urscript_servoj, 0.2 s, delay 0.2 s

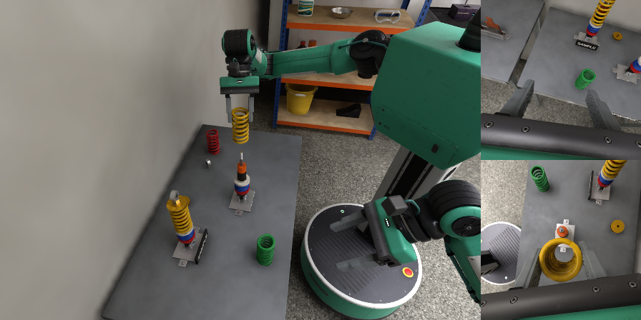R joints 48 59 -23 117 -90 100 -15, 527 -314 1105, 22 38 -90, 88 -48 1, 51. L joints 38 28 -23 128 -132 96 15, 566 135 1076, 57 -43 -70, -61 -79 0, 76. Torso joints 658. Base. Camera 872 259 1584, -37 -61 -70, -85 53 -2
servoj([0.8298, 1.0221, -0.3966, 2.0392, -1.5745, 1.7375, -0.2667]) # right
rq_move(136) # right
servoj([0.6672, 0.4919, -0.4077, 2.2312, -2.3094, 1.6713, 0.2540]) # left
rq_move(79) # left
set_torso([0.658])
set_base([0.000, 0.000, 0.0000])

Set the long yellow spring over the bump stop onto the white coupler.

servoj([0.9042, 0.9147, -0.4799, 2.0143, -1.6457, 1.7539, -0.2077]) # right
rq_move(159) # right
servoj([0.6675, 0.4916, -0.4081, 2.2328, -2.3099, 1.6723, 0.2551]) # left
set_base([0.000, 0.000, 0.0002])
